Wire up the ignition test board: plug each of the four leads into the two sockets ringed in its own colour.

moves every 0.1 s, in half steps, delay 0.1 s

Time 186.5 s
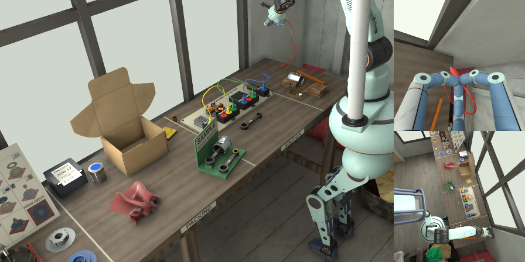C535 R586664708491571570588472539003t500492630i509504632m491503632e628567605

R453552408488476484500
R448550403488476484500
R446546399491472484500
R445542397493470480500
R443536393495466479500
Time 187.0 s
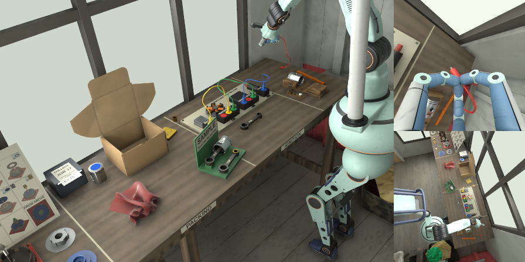C535 R573677684488578562572464560003t500492630i509504632m491503632e624566600

R442534390498464478500
R441530388500460479500
R442526390503458479500
R443524388506456476500
R443524391509454475500
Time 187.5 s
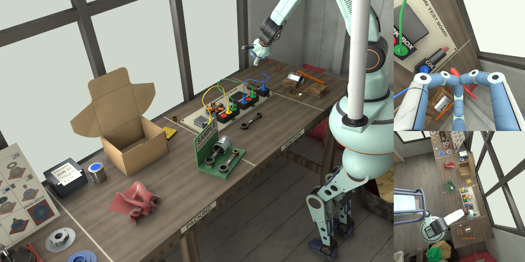C535 R558685654483581557538452579003t500492630i509504632m491503632e617567593

R446528395512454475500
R457536412512458475500
R465546431512464475500
R478554458509476480500
R487562474503486481500
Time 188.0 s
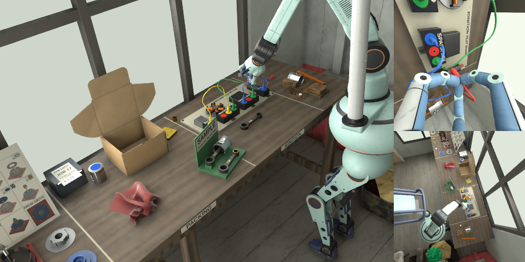C535 R544695627480579559489439578003t500492630i509504632m491503632e605571586

R493560487502492485500
R497552496500496488500
R500540500499498493500
R500524500499500497500
R500510500
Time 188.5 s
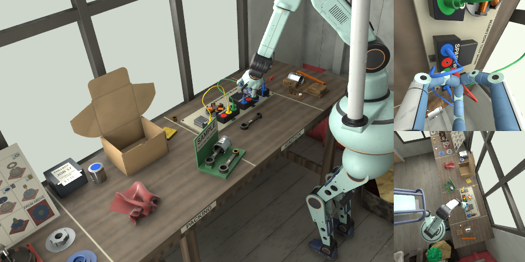C535 R543709625486580559477440576003t500492630i509504632m491503632e592581586

hold
hold
hold
hold
hold
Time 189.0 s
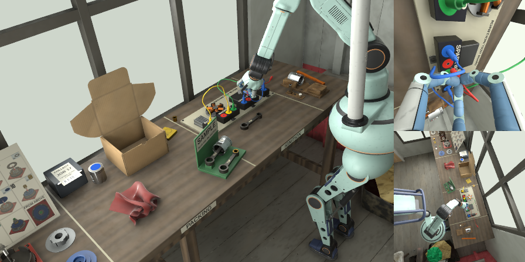C535 R543710625486580559478440577003t500492630i509504632m491503632e591581586

hold
hold
R500512496506502501500
R499522493510502503500
R501522498507502504500
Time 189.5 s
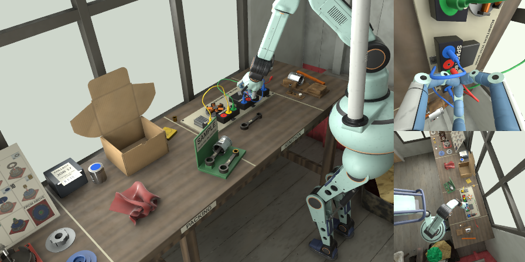C535 R544710625486579560478439576003t500492630i510504632m491503632e590582586

R505514507
R507510513
R505508512
R502510505
R500510500
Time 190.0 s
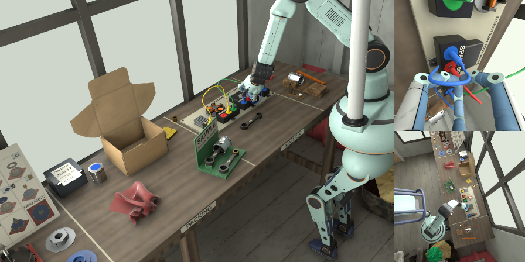C535 R545715626485577562480436574003t500492630i509504632m491503632e587585586

R499510497t500501500
R497508496
hold
hold
hold
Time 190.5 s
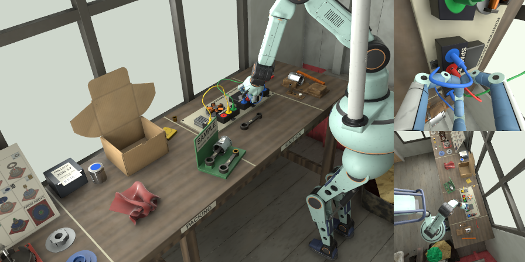C535 R544716626485577563480436574002t500493629i510505632m491504632e586586586

R500510500t500503499i491495494m509495493
R500514500i489494493m511495493
R500516500m511494492
R499516502t500503499
R499512502i489494492
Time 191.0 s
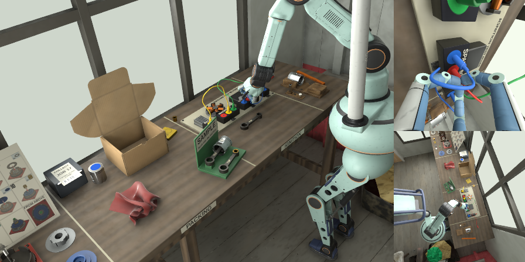C535 R544717626485576563480436574002t500494629i509505632m491505632e585587586

R500512500
hold
hold
R501506503
R501500503
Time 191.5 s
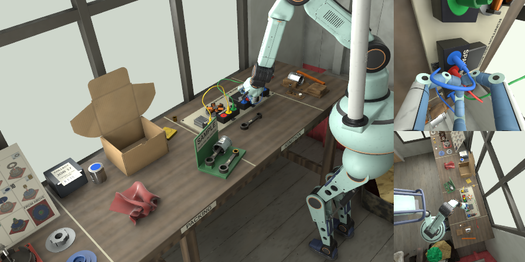C535 R544717626485576563480435574002t500494629i509506632m491505632e585588586

R501492503
R502486501
R500488500
Rt500505497m512495491
hold
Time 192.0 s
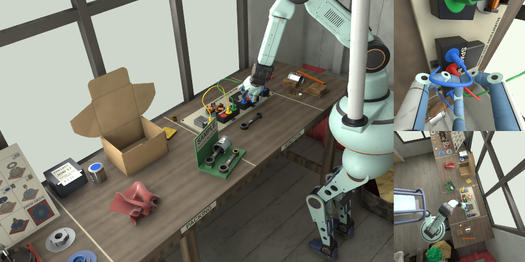C535 R544715626485577562480436574001t500493630i509504632m492503633e586586586

hold
hold
Ri489495492
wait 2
Rt500503498i491496494m510497493
Ri492497495m509497494
hold
Rt500502499i493497495m508498495
R500498500t500496500i499501497m501501497
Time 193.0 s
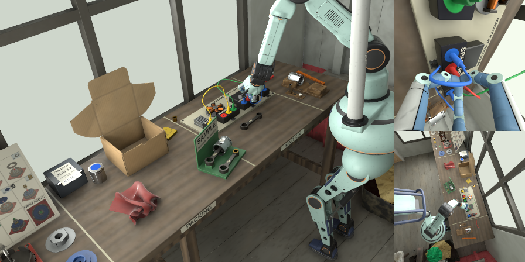C535 R544715626485577562480436574001t500493630i509504632m492503633e586586586

Rt500489502i506505499m494506499
Rt500487502i510507500m490508500
Ri510506502m489508502
Rm493504501
Rm498502500
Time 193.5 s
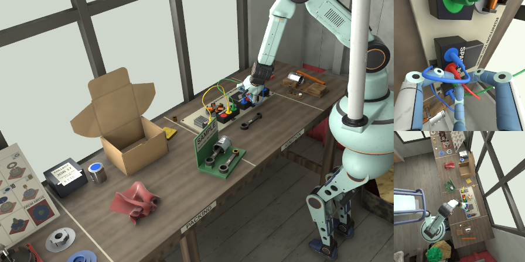C535 R544715626485577562480436574024t500480633i517510632m482510633e587586586

Ri501500500
R501496498
R503484495500502504500
R505466491499506511500
R506442489498514520500m500499500
R511424492497526530500
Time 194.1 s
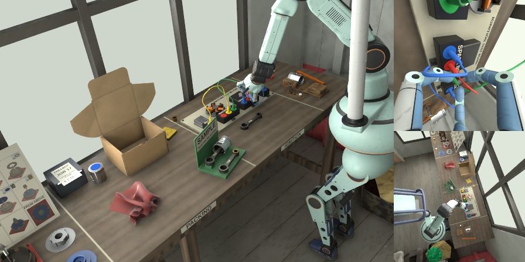C535 R544712625484576563482436574027t500479633i519510632m482511632e590583585

R515416502494542540500
R515426515494552545500
R513440526493560546500
R513458535493564546500
R515468540493568546500
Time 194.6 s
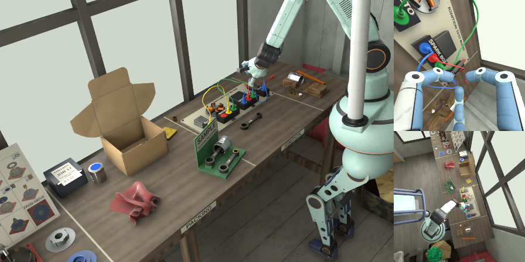C535 R548691627482573566537443573026t500479633i519510632m482510632e605571583

R515478543494568545500
R513484543495568543500
R513488546496568544500
R515492547496568544500
R516496545498570545500
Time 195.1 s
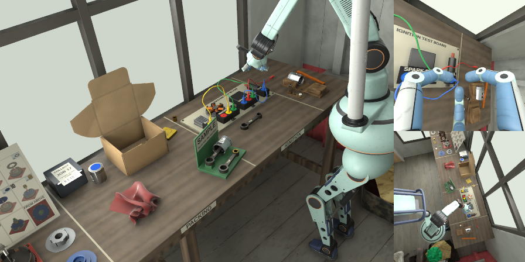C535 R552685639495572570592475532026t500479633i519510632m482510632e607570586

R516500545499568543500
R516502545502568542500
R516504545502568542500
R517508544504568543500
R521510546505568541500
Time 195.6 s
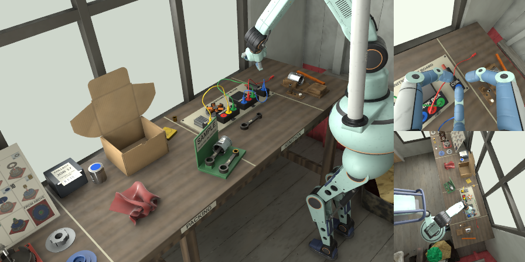C535 R556685650510573568596512474026t500479633i519510632m482510632e605573592

R521514548506568542500
R521518548507568541500
R521522548507570541500
R523528549510568540500
R526536553511568538500
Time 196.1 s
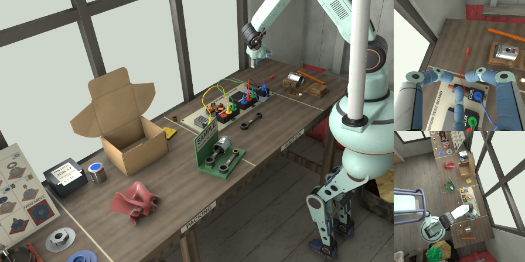C535 R563690664524577560542547423026t500479633i519510632m482510632e602578600

R527546554511570538500
R527558554512570536500
R529568550512566532500
R528574545512560527500
R523570538510548519500
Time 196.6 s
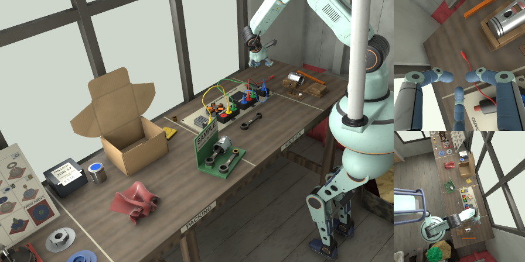C535 R571704678533580549470559425026t500479633i519510632m482510632e597588613

R518558526505534512500
R512540516502518505500
R507524508
hold
R501502498500500500500
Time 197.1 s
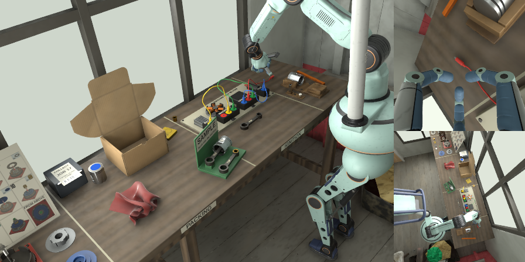C535 R575718684538582543446558439026t500479633i519510632m482510632e594599622

hold
R500500500
R506504506
R519512515500502500500
R528528524500504500500
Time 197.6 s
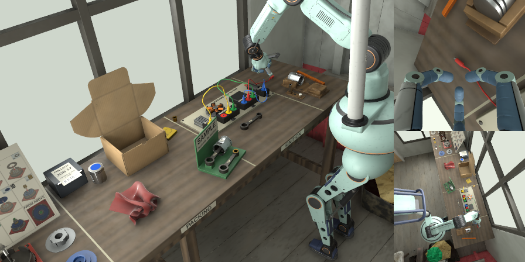C535 R576719685539582543446558439026t500479633i519510632m482510632e594599622

R531544526500504500500
R527554522500504500500
R516548516
R507538508
R504526502
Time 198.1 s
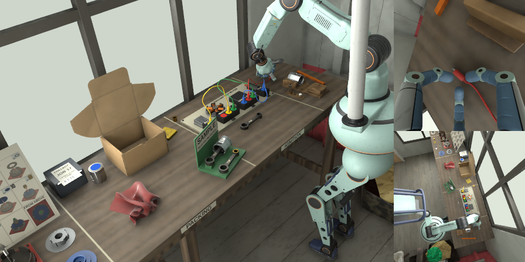C535 R583730690540582542444558441026t500479633i519510632m482510632e594607629

R500514500
Ri500502501
hold
Ri500504502m500503501
hold
Rt500505500i496501501m504500501
R503506499
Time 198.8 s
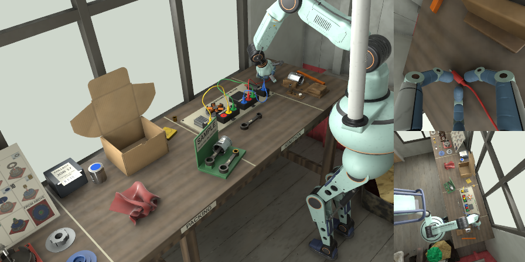C535 R583732690540582541443557441025t500479633i518508632m481509632e593609630

Rt500505500i495500501m505499500
Rt500504500i495500501m505499500
Rt500504500i495500500m505499500
R500506500t500504500i495500500m505499500
Rt500499500i495500500m505498500
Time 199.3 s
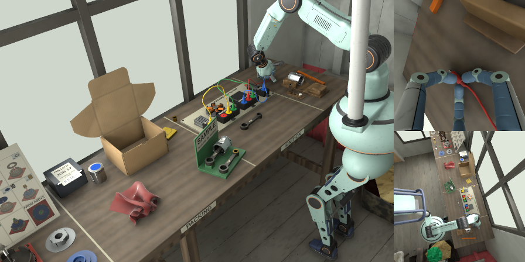C535 R583732690540582542443557441012t500486632i513506632m487506633e593609630

Ri495499500m501500500
Ri495499500
R502506501t500501500i499501500m502500499
R502502501t500503498i498501498m505499497
R502494501t500504498i498500498m506498497
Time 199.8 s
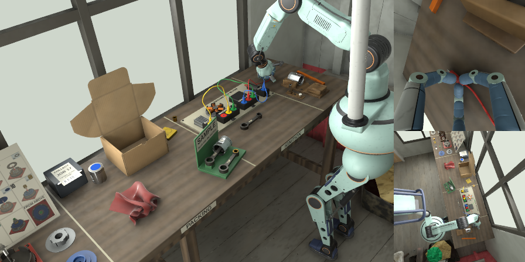C535 R583732690540582542443558441009t500485632i509504632m489505633e593609630

R500482500i497499497
R501468498t500503499i495498497m506498497
R501458498i494498496m506497496
R500458500t500502499m506497496
R500466500t500502499i493498496
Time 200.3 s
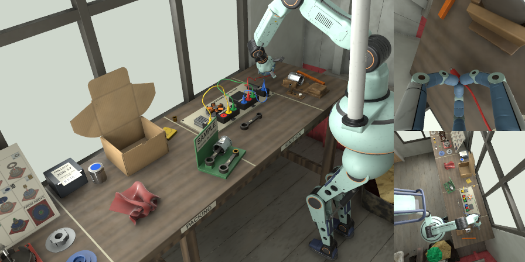C535 R583725690540582542444558441005t500489630i510504632m491504632e595604628

R500482500m507498496
Rm507498496
hold
Rt500501501i493498496
hold
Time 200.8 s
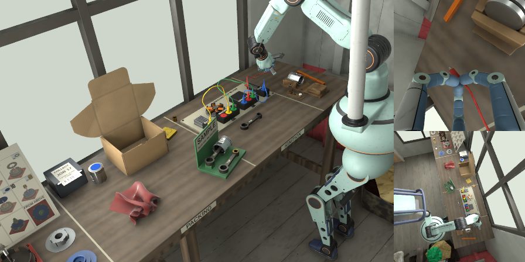C535 R583722690540582542444558441003t500491629i509503632m491503632e596601626

R500496500501496498500
R501486498499492497500t500501500m508498496
R497470496498486495500
R494452494498474487500
R491438488497460480500i492497495
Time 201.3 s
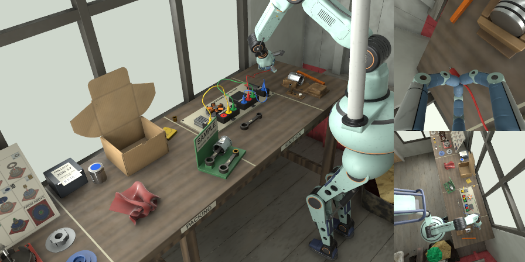C535 R583717690539581545451559436002t500492630i509503632m491503633e597598625

R482430479496448470500
R474428472494442460500
R465430465495438456500
R459432459496436454500t500502500
R455434453497438455500m508498495
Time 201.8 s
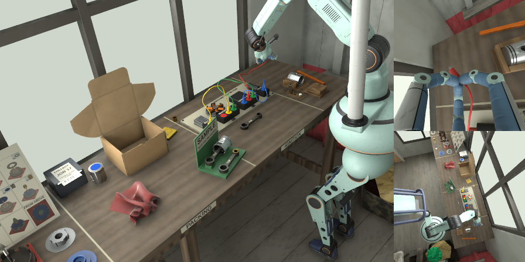C535 R576698683535571561510562422002t500492630i509503633m491503633e599587614

R453436449499436456500
R453442444499436456500
R454448438499436456500
R454456434501438457500
R456464430501438457500
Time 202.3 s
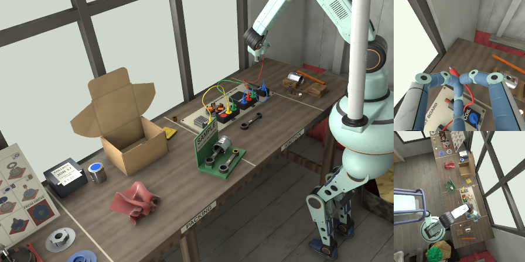C535 R563681668520560578574543449002t500492630i509503633m491503633e601577599

R457470424501436457500
R461478421503436458500
R459486416504434456500
R462492415504436459500
R465498414506436460500
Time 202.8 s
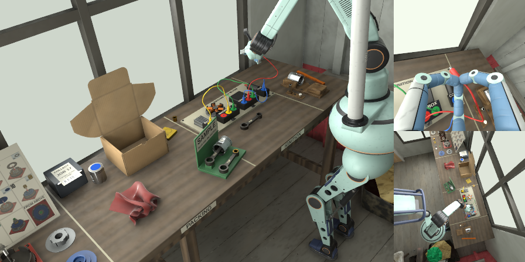C535 R551675649495555583600509500002t500492630i509503633m491503633e606571587

R464502412507434458500
R463506409509434459500
R464508412511436463500
R462514411512434461500
R462518415514434462500
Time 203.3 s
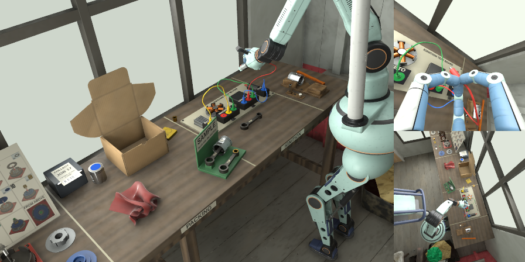C535 R541675625466556576578471556002t500492630i509503633m491503633e610568579

R460522419517434461500
R457524424519434462500
R455526432522436464500
R452530442524436465500
R448536453526436466500
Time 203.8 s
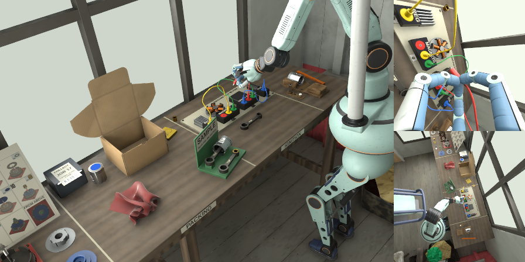C535 R528682601444561556511438578002t500492630i509503633m491503633e607569574

R448542467526438464500
R449552481528442465500
R454560493526448469500
R463566500523456474500
R475566504519468478500
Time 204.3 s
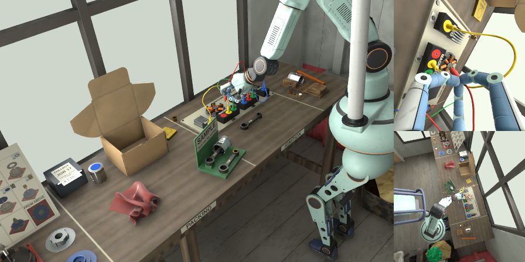C535 R515697594438568540453427550002t500492630i509503633m491503633e596576575

R486558504512478482500
R494544503509486489500
R499530502504492493500
R500516500502496496500
hold
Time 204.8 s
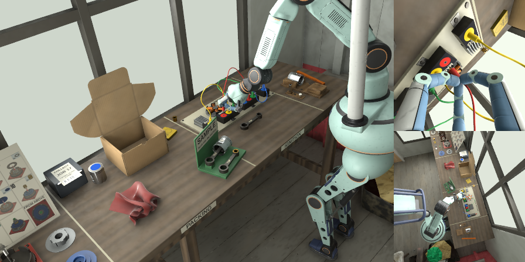C535 R512709594441572537437430534002t500492630i509503633m491503633e586585577

hold
R500500500
hold
hold
R499510497496500495500
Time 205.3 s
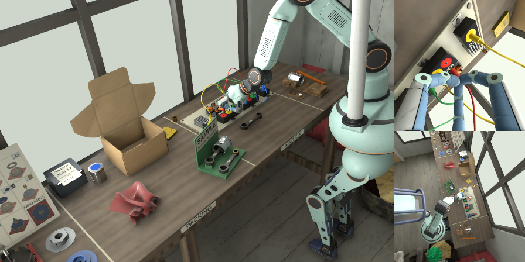C535 R512710594441572537437430534002t500492630i509503633m491503633e585585577

R499522497493502492500
R498520504
R497514510
R495510513
R496510511
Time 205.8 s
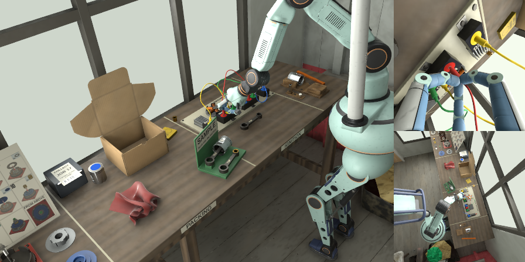C535 R511714595444575535434434536002t500492630i509503633m491503633e584587577

R497508505
R500508500
R501510498
R502510496
R502508496
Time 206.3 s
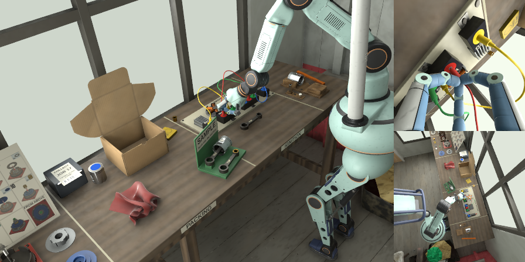C535 R511715596444575535435434536002t500493630i509504633m491504633e582589578

hold
hold
hold
hold
hold
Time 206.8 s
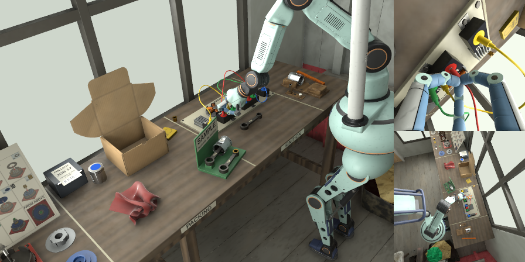C535 R511716596443575535435433536002t500493630i509504633m491504633e582589578

hold
R500510500t500502499i490495494m510496493
R500514500t500504498i488494491m512494491
R501518498m513494491
R500518500i487493491
R500514500
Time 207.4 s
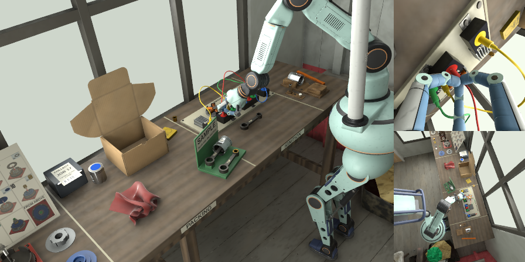C535 R511717596443575535435433536002t500494630i509504633m491504633e581590578

hold
R500514500
hold
hold
R500508500
R500502500
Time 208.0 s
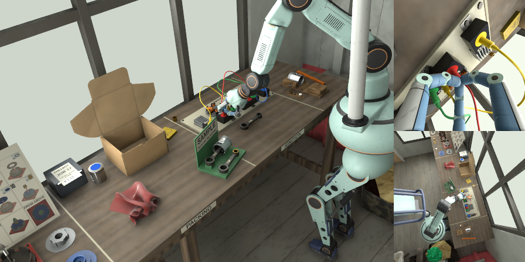C535 R511717596443574535435433536002t500494630i509505633m491505633e581590578

R499496502
R499490502
R500490500
Rt500505497m514494490
hold
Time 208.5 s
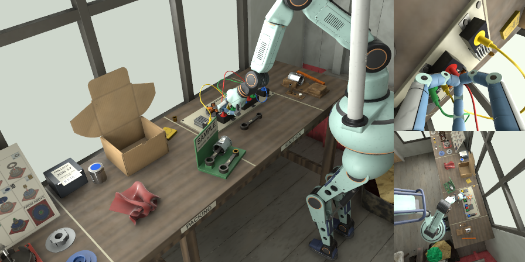C535 R511716596444575535434434536001t500492631i509502634m492503634e582589578

hold
Rt500506496i486495489
hold
hold
hold
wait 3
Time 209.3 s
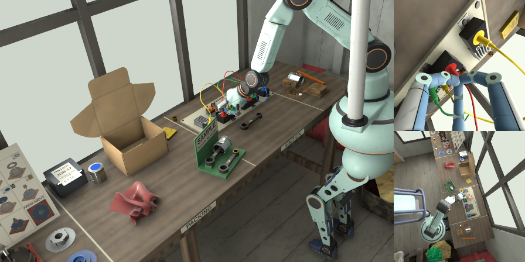C535 R511715596444575535434434536001t500492631i509502634m492502634e582589578

hold
R500498500t500504497i489496491m510496491
Rt500496500i499502496m501502496
Rt500488501i507507498m492507498
Rt500487502i510508499m490508499
Ri511509501m489507501
Ri506504501m494504501
Rm498501501
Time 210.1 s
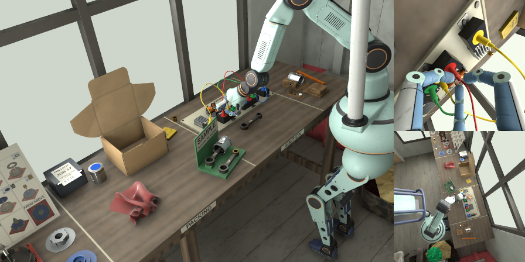C535 R511715596444575535434434536019t500481632i515508632m485508632e583589578

hold
R504490497i499499500
R510474494t500498500i501501500m498501500
R520448488t500488501i512507504m488507503
R528422483t500485506i514508507m485508507
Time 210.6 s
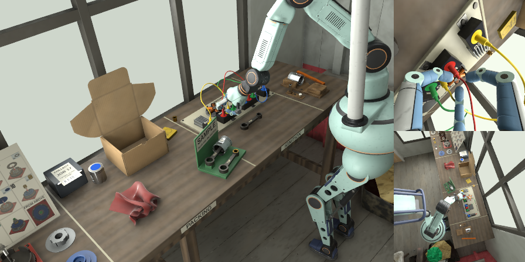C535 R512714595444575535434434536027t500479633i519511632m482510633e584586578

R532402479
R532390479t500494504m494504504
R528392483
R522400485
R517422489
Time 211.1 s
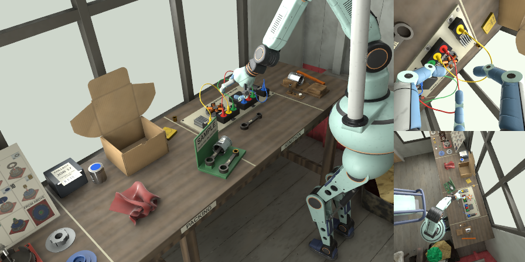C535 R520687590443575535435433536058t500464639i532519639m468519640e606569575

R511448492
R504472497t500499500
Rt500499501
Rt500499501
hold
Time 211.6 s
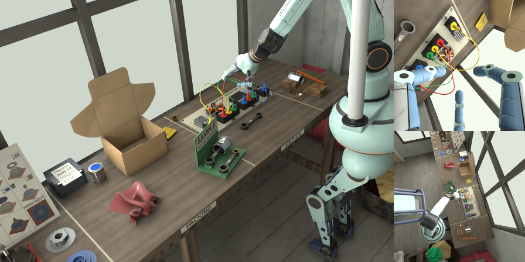C535 R523674588444575535434434536059t500463639i532519639m468519640e618564575

hold
hold
hold
hold
hold
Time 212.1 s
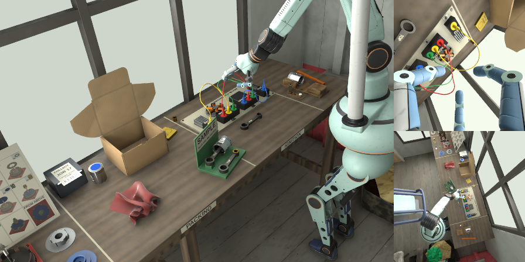C535 R522674588444575535434434536059t500462640i532519639m468519640e617564575

hold
hold
